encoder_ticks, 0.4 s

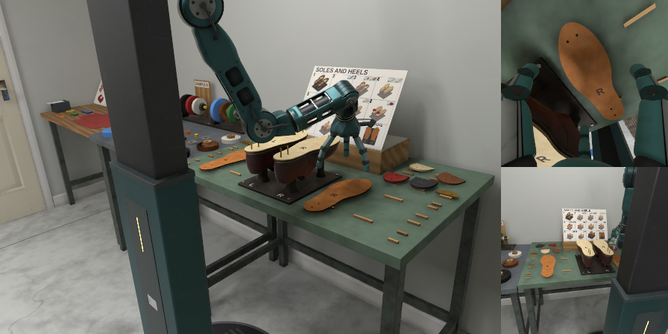R joints 30 17 93 33 -88 128, 480 -159 107, -1 1 -100, -88 -47 1, 148, tips 0 -85 153, 73 42 153, -73 42 152. Torso joints 780. Base. Camera -530 -833 553, 62 70 -35, 73 -68 -6
2387,2245,3110,2426,1048,3503,148,0,-85,153,73,42,153,-73,42,152,780,0,0,2048

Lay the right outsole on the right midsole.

2386,2228,3019,2432,1142,3441,148,0,-85,153,73,42,153,-73,42,152,780,0,0,2048
